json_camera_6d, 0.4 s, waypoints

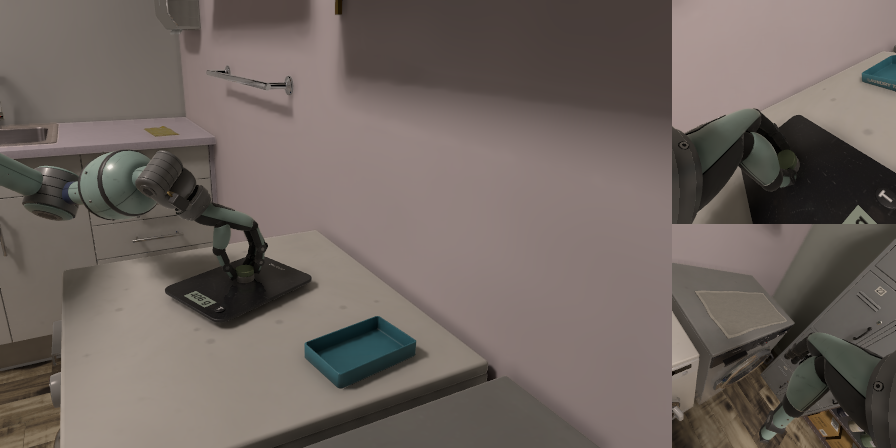R -472 48 302, -1 94 34, 77 23 -60, 96, tips 15 -12 123, 21 106 124, 4 106 125, -13 107 122. L -167 82 916, 14 95 26, -84 25 -48, 27, tips 15 -25 124, 21 -67 125, 4 -67 125, -12 -61 122. Camera 429, 1 -94 -34
{"right": {"position": [-0.472, 0.048, 0.302], "rotation": [0.642, -0.250, 0.724, 0.766, 0.228, -0.601], "gripper": 0.096, "thumb": [0.015, -0.012, 0.123], "index": [0.021, 0.106, 0.124], "middle": [0.004, 0.106, 0.125], "ring": [-0.013, 0.107, 0.122]}, "left": {"position": [-0.167, 0.082, 0.916], "rotation": [0.524, 0.157, -0.837, -0.841, 0.253, -0.478], "gripper": 0.027, "thumb": [0.015, -0.025, 0.124], "index": [0.021, -0.067, 0.125], "middle": [0.004, -0.067, 0.125], "ring": [-0.012, -0.061, 0.122]}}

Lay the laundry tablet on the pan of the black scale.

{"right": {"position": [-0.472, 0.048, 0.302], "rotation": [0.642, -0.251, 0.724, 0.766, 0.227, -0.601], "gripper": 0.096, "thumb": [0.015, -0.012, 0.123], "index": [0.021, 0.106, 0.124], "middle": [0.004, 0.106, 0.125], "ring": [-0.013, 0.107, 0.122]}, "left": {"position": [-0.167, 0.083, 0.916], "rotation": [0.524, 0.157, -0.837, -0.841, 0.253, -0.479], "gripper": 0.025, "thumb": [0.015, -0.024, 0.124], "index": [0.021, -0.067, 0.125], "middle": [0.004, -0.067, 0.125], "ring": [-0.012, -0.062, 0.122]}}
